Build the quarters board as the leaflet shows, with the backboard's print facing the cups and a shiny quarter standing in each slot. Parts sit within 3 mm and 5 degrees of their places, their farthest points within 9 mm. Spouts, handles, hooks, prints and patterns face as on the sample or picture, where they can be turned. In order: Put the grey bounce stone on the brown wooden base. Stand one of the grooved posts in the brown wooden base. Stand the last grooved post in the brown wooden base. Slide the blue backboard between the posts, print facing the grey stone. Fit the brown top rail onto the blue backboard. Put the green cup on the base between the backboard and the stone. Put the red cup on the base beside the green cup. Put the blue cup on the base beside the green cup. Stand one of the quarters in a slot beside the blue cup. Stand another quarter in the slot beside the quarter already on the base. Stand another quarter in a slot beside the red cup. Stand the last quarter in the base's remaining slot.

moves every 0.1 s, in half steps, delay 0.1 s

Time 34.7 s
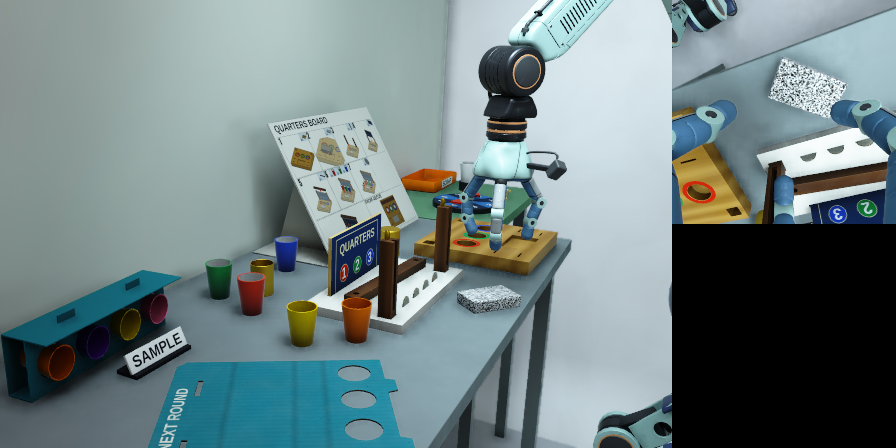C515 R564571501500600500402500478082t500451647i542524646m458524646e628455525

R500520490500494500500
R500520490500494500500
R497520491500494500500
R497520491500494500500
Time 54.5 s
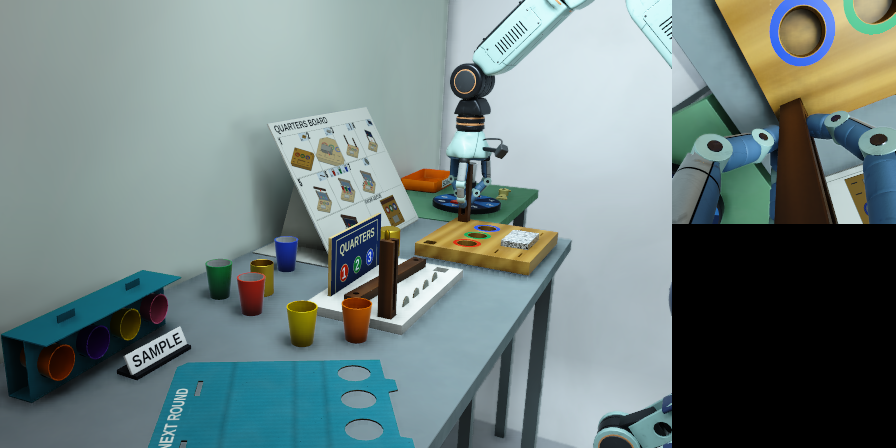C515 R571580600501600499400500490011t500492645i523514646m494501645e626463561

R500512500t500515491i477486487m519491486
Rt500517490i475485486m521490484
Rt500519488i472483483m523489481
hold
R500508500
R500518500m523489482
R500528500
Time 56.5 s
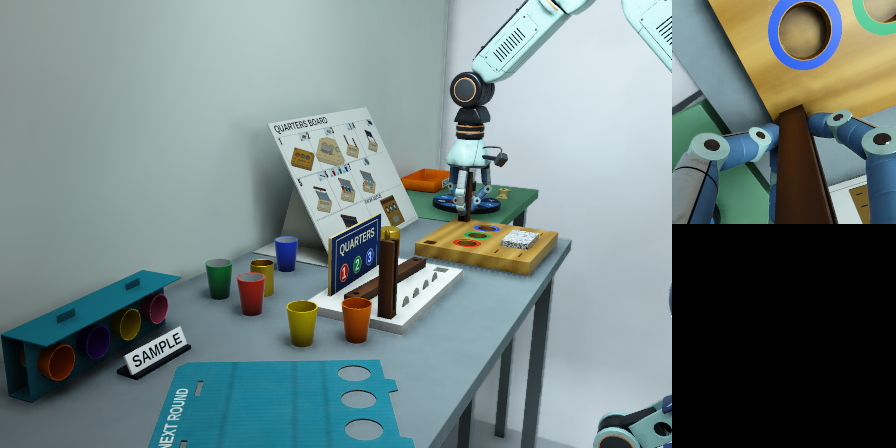C515 R571584600500600499400500490016t500490645i525515646m492502645e624464562

Rt500479500i517509499m478515501
Rt500482501i510505500m483512502
Rt500492501i500499500
Ri493496501m498502501
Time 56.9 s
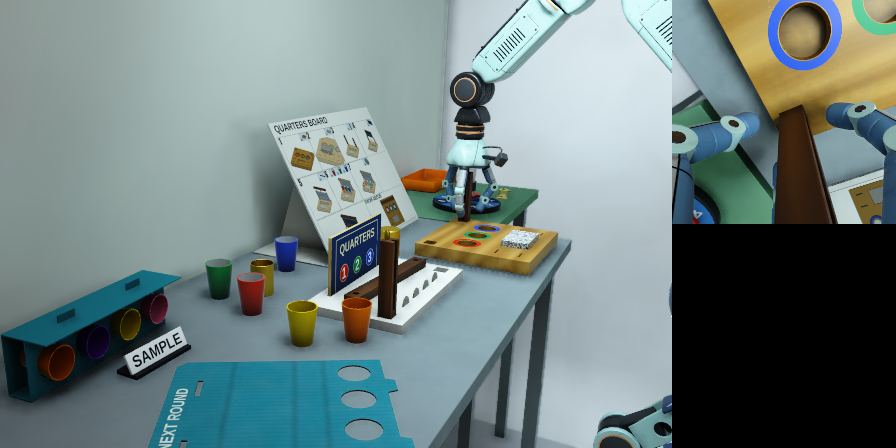C515 R571584600500600499400500490056t500469646i539522646m473515646e624464562

Ri491495500
Ri492496500
hold
hold
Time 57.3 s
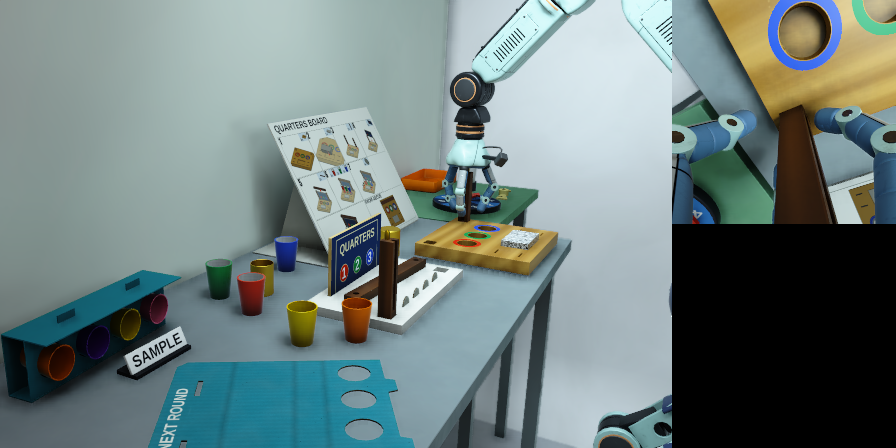C515 R571584600500600499400500490051t500467647i530517647m472516647e624464562

hold
R500496500
R500478500
R500442500
R500406500
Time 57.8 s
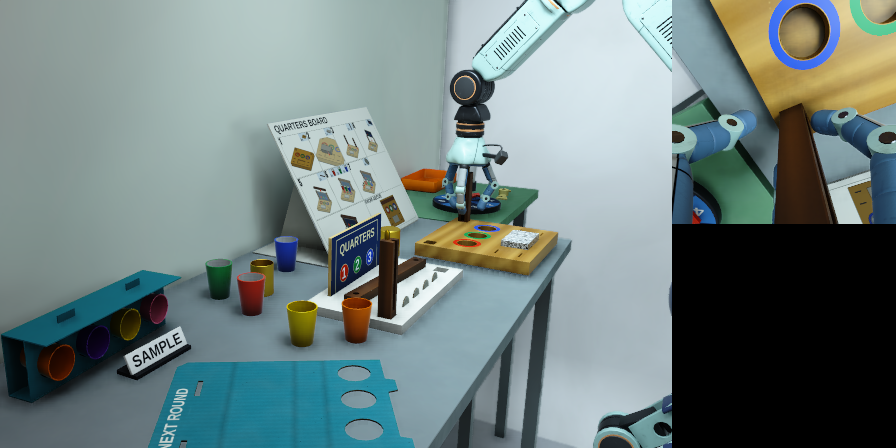C515 R571582600501600499400501490049t500467647i528516647m472516647e625463561

R500392500
R497396495t500496500i504502500m496502500
R483424463500502498500
R468460428500506498500t500496500i504502500
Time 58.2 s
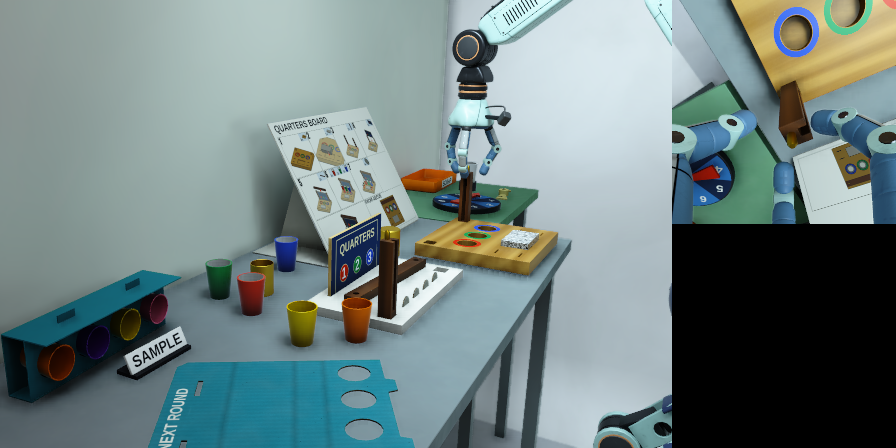C515 R571560599500600499400500490050t500467647i528516647m471516647e633456555

R459484409500512500500
R458496405500514500500
R460498405498514500500
R458498403498514502500
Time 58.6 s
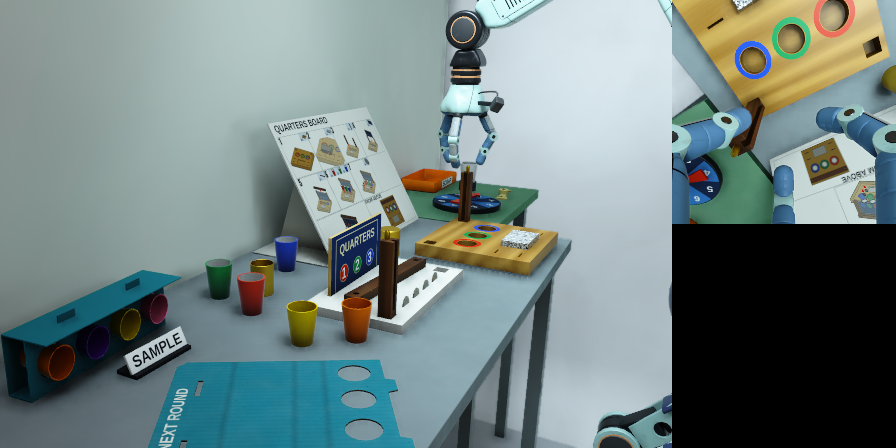C515 R563555582501600500400501498058t500463647i532518647m468518647e633454549

R458500403500514502500
R458500405500514500500
R458498405498514500500
R460498405498514502500
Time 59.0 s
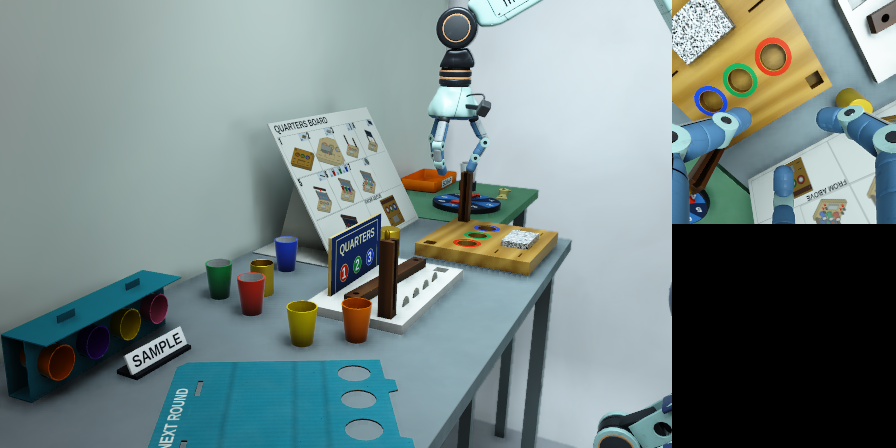C515 R553554560501600500400501509058t500463647i532518647m468518647e630455543

R458498405500514502500
R458498403500514502500
R458498405500514500500
R458498405500514500500
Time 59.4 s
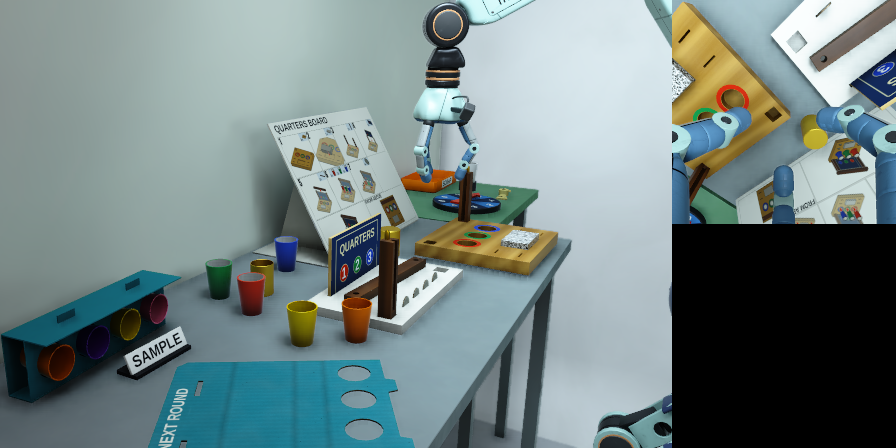C515 R544554539500600500402500519058t500463647i532518647m468518647e624457537

R458500405498516502500
R460498405498514502500
R460498405500514500500
R458498403500514500500
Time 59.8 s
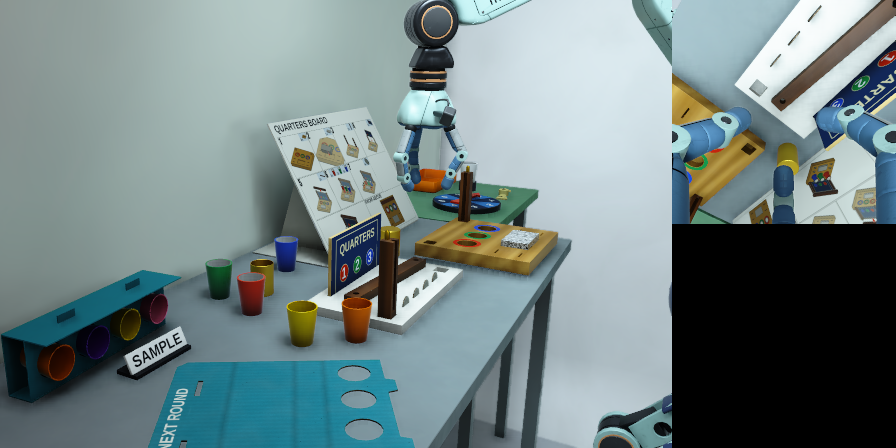C515 R535553519500600500405500530058t500463647i532518647m468518647e616462529

R458500403500514502500
R458498405500514502500
R458498405500514502500
R458500405498514500500
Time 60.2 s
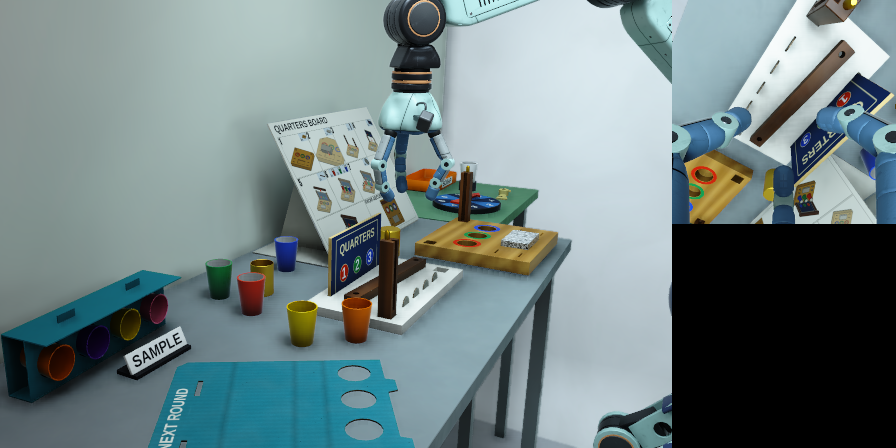C515 R525553497500600500408500540058t500463647i532518647m468518647e608471519

R460510407498510500500
R464516416500506502500
R479512450
R493504483
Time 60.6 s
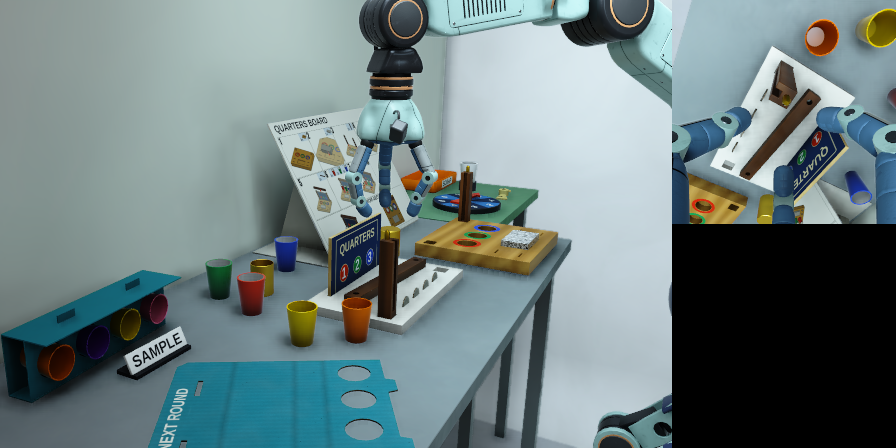C515 R517554478500600500412500547058t500463647i532518647m468518647e598487507

hold
hold
R500532502t500501500i499500500m501500500
R499562504t500506499i492496498m508496498
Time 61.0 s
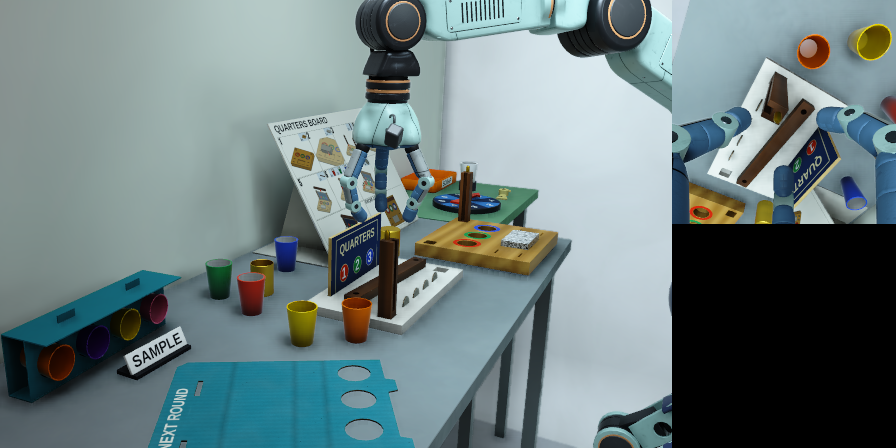C515 R516555475500600500412500548058t500463647i532518647m468518647e597489506

R499580504t500504500i497498500m503499500
R500584500t500508498i490494497m510494497
R500586498t500500501i501501501m499501501
R500582500i502501501
